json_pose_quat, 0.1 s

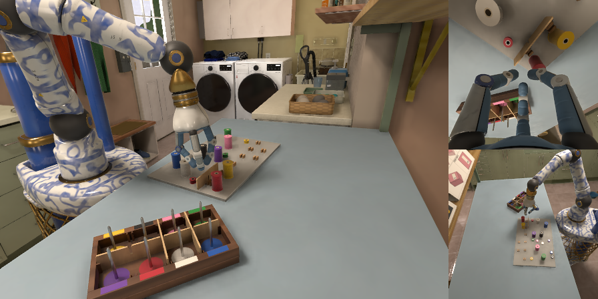R 483 102 90, 14 2 -99, 96 25 14, 19, tips 0 -18 146, 15 8 146, -15 9 147. Base. Camera 876 -316 365, -55 74 -39, 81 58 -5
{"arm": {"position": [0.483, 0.102, 0.090], "rotation": [0.049, 0.608, 0.791, 0.053], "gripper": 0.019, "thumb": [0.000, -0.018, 0.146], "index": [0.015, 0.008, 0.146], "middle": [-0.015, 0.009, 0.147]}, "base": [0.000, 0.000, 0.000]}

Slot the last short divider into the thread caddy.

{"arm": {"position": [0.470, 0.137, 0.077], "rotation": [0.049, 0.650, 0.755, 0.064], "thumb": [0.000, -0.018, 0.147], "middle": [-0.015, 0.009, 0.146]}}
